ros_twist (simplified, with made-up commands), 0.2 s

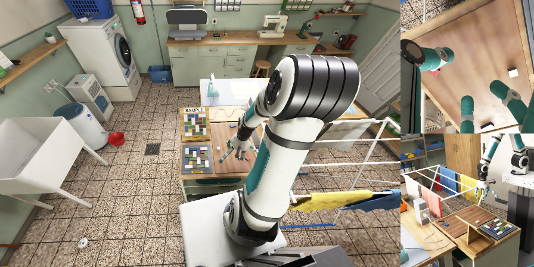R 395 -141 166, 0 0 -100, 100 1 0, 60, tips 0 -38 146, 113 -36 129, 22 31 146, -22 31 146, -113 -37 129. Base. Camera 15 168 885, 61 -15 -78, -24 -97 0

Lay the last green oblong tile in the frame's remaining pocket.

finished: true
